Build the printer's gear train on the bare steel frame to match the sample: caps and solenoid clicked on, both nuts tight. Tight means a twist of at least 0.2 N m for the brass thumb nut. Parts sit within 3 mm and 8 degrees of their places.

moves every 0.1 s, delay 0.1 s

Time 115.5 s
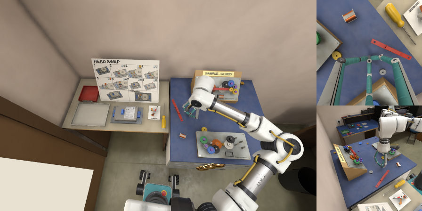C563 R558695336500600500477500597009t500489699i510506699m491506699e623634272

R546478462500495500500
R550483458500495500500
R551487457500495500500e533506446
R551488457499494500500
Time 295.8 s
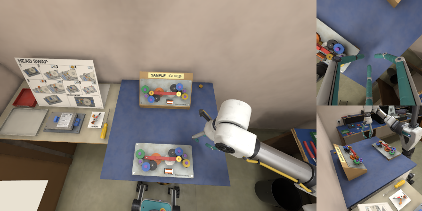C563 R560664293500600503599500514037t500475700i522513700m478512700e625606229

R527508557504484498500
R528507557504484498500e495512522
R527507557504484498500e493511523
R525507558504484498500e490509524
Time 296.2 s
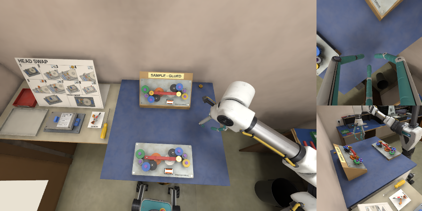C563 R570667313500600506594498533037t500475700i522513700m478512700e623610237

R520507559504484498500e486509529
R516507560504485498500e481508534
R509507562504485497500e476508536
R504507563504484497500e471509539
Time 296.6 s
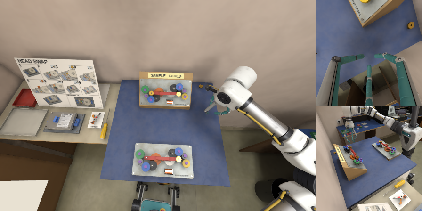C563 R578670335501600509586495551037t500475700i522513700m478512700e617613248

R498508564504484497500e466511542
R494507563504484497500e461511543
R492507562504484497500e455512543
R491509560504485497500
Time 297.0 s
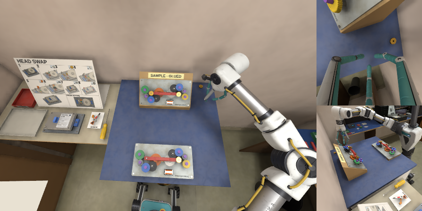C563 R578672357501599513574491566037t500475700i522513700m478512700e603615262

R493513548504486497500
R494516533504488497500
R497513518503492498500
hold
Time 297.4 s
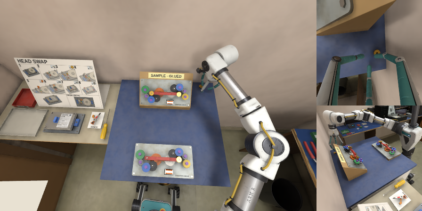C563 R576678374502599516562486577037t500475700i522513700m478512700e592620272

hold
hold
hold
R500503499
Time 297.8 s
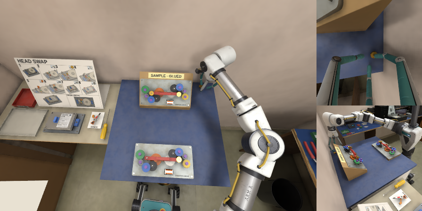C563 R576679375502599517560485578037t500475700i522513700m478512700e592621272

R500506498
R500508498
R499507498
hold
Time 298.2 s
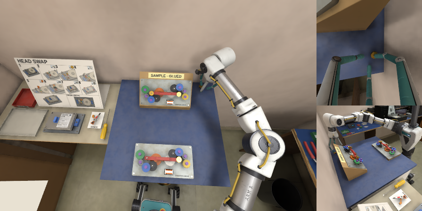C563 R577681375502598517561485578037t500475700i522513700m478512700e594622272

hold
R498501495i500499500
R498501490
R498501484
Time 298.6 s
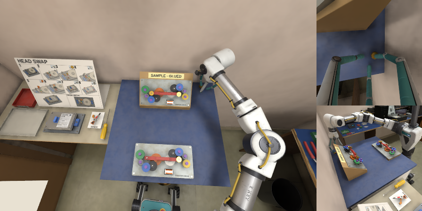C563 R577681375502598518561485578038t500475700i522515700m478512700e595622271

R499500481i499497500
R498500479
R498500479i497495499e514496489
R498500479e514498489
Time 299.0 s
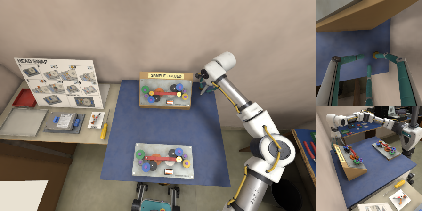C563 R576681369502598518560484578039t500475700i524515700m478512700e602621266

R498500479i496495499e513499490
R498500480i497495500e513501490
R498500482e511499490
R499499487e506501496
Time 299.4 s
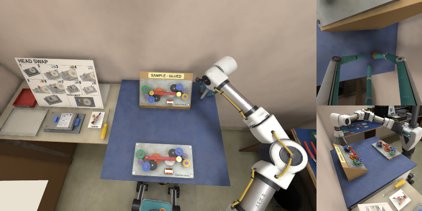C563 R576682363502598518561484578037t500475700i522513700m478512700e607620262

R499498493i497496499e501501500
R499493498497498500500
R498487502495495499500
R496484509493490499500i499500500
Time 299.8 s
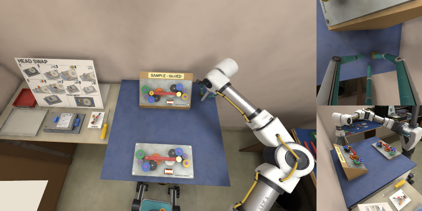C563 R576681360502599516560486579035t500475700i520509699m478512700e606618262

R493486514491487499500i501503501
R492494517489485500500i502503501
R493500516489485501500
R494502510492489501500
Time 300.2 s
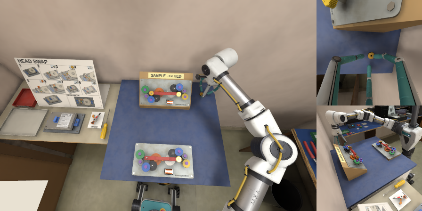C563 R574677364501600505546495589036t500475700i521512700m478512700e591620272

hold
hold
R500498498
hold
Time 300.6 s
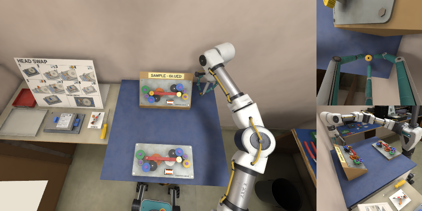C563 R573678366499600500540501592036t500475700i521512700m478512700e587621275

R499499499501499499500
R499500498501493499500
R499501497500486500500
R499503497500481500500
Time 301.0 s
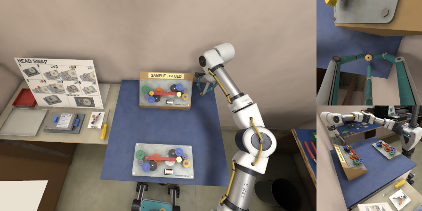C563 R574678366500600500533500594036t500475700i521512700m478512700e588621275

R499504498500480500500
R499508498500486500500e500506502
R499512498500493500500
R499510498
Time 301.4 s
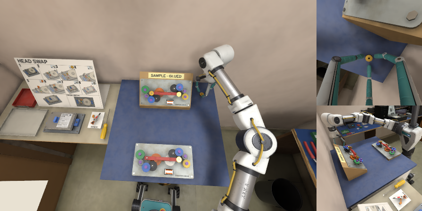C563 R574681365500600500515500599036t500475700i521512700m478512700e589622275

hold
hold
hold
hold
R498500499t500503500i497499500m503498500
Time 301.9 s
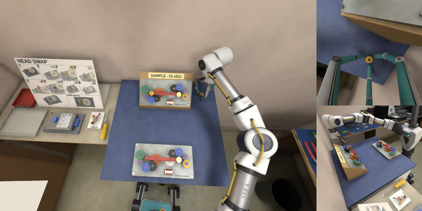C563 R574682365500600500515500599036t500475700i521512700m478512700e590623274

Rt500505500i495497500m505497500
Rt500505500
Rt500505500i495497500m505497500
Rt500505500i495497500m505497500
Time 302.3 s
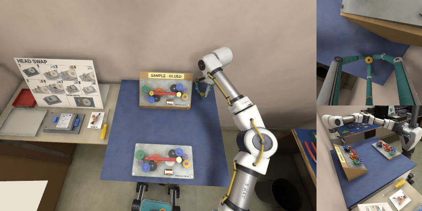C563 R573683365500600500515500599025t500481700i516509700m484509700e589623274

Rt500505500i495497500
Rt500503499i497498499m503498499
Rt500507497i490495496m510494496
Rt500512495i484491493m516491493
R498497498500499500500t500514495i482490492m518490492
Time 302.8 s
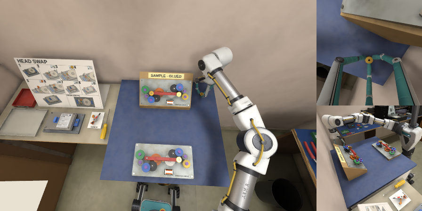C563 R573683365500600500515500599020t500483699i514508700m486508700e589623274

R498486494500495500500
R498475488500491500500m517490493
R498470471500486500500
R497474453500481500500e539485470
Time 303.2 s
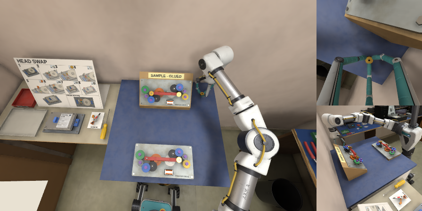C563 R573678363500600500508500600019t500484699i514508699m486508699e592620272

R496482440500479500500
R492487435500478500500
R484491436499478500500
R476492439499477500500e529499472
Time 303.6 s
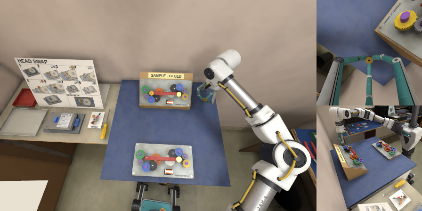C563 R571672344501600501483499599019t500484699i514508699m486508699e610617258

R466492443499478500500e519497479
R459492447499478500500e511495485
R452493452498478501500e503496494
R450493457498477501500e497492498
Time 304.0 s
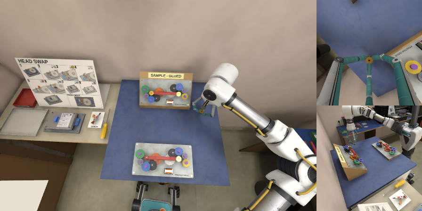C563 R560670324501600501457499590019t500484699i514508699m486508699e615614252

R447492458499478501500e494493502
R447492458499478500500e489490505
R447493459499478500500
R448493459499478500500
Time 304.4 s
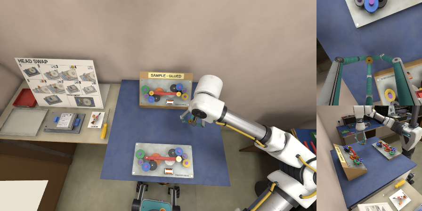C563 R542668310500600501434500575019t500484699i514508699m486508699e611610253

R448493458499478501500
R448492458500478501500
R448492458500478501500e478487510
R448493458499478500500
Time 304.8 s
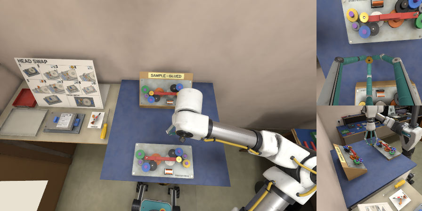C563 R524665295500600501416500555019t500484699i514508699m486508699e604606257

R448493458499478500500
R447493458499478500500
R448494459499478501500
R450495460500478501500e466489512
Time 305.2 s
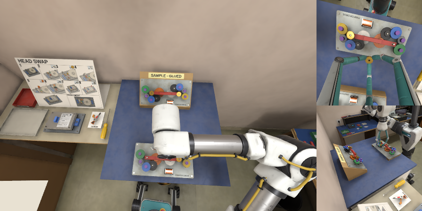C563 R506663281501600500405501530019t500484699i514508699m486508699e592601262

R459502466500480501500
R469507475500483500500
R483507486499489500500
hold
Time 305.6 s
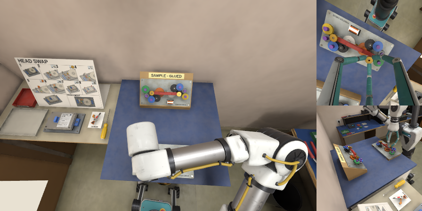C563 R493664270501600501400501507019t500484699i514508699m486508699e582598265

R498500498
hold
Rt500512496i483489493
hold
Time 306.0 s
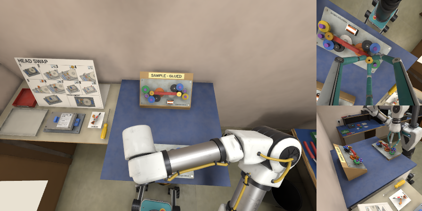C563 R492665269500600500400500504019t500484699i514508699m486508699e582599266

R499500499
R499502499
R499503499
R499504499
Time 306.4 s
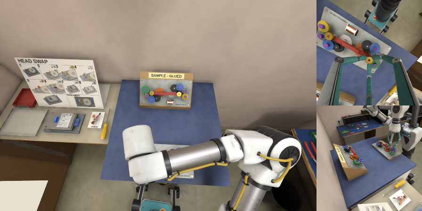C563 R492665269500600500400500504019t500484699i514508699m486508699e582599266

R499505499
R499505499
R499504499
R499503499
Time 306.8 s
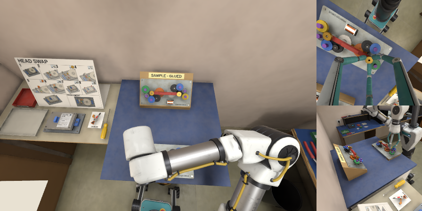C563 R492667269500600500400500504019t500484699i514508699m486508699e582600266

R499502499
hold
hold
hold
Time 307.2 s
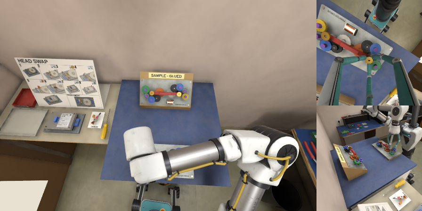C563 R492668269500600500400500504019t500484699i514508699m486508699e583600266

R499498499
R498498500500503500500
R498498500500520500500
R498498500500539500500e501481485
R499498499500553500500i481491492m516489493
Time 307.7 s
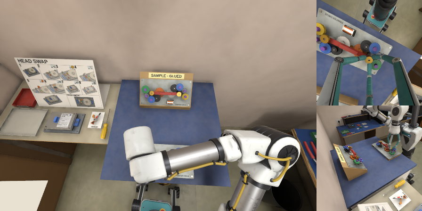C563 R492668269500600499403500525019t500483699i514507699m487508699e582598264

R499498499501558500500
R499498499500559500500e499474477
R499498499500560500500e499484485
R498498499500560500500e500494494
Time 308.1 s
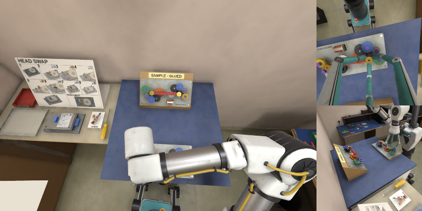C563 R492668269500600500443500582019t500483699i514507699m486508699e582588257

R499498499500559500500e501499498
R499497499500559500500e502501500
R499497499500559500500e502503502
R498498499500560500500e502504503
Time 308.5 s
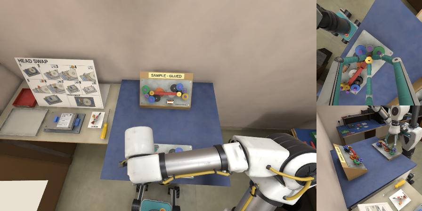C563 R492668269500600500512500599019t500483699i513508699m486508699e582588257

R498498499500560500500e502503502
R498498499500559500500
R498498499500556500500
R498497499500539500500
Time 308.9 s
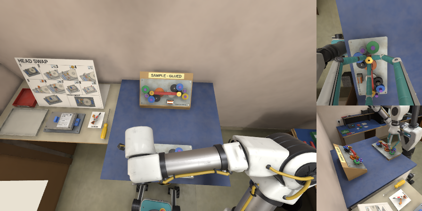C563 R492669269500600500574501567019t500483699i513508699m486508699e581586255

R498498499500520499500
R498498499
hold
hold
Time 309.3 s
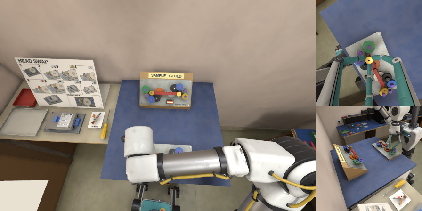C563 R492669270500600500585500553020t500483699i514508699m485508699e580584253

Rt500509498i487492495m513491495
R498499499t500503499i496497498m504497498
Rt500499500i501500500m499500500
R498499499501497500500t500499500i501501500m499501500
R499499499500478500500t500498500i501501500m499501500
R499499499500457500500t500497500i502501500m499501500
R499500499500443500500t500498500e510531526
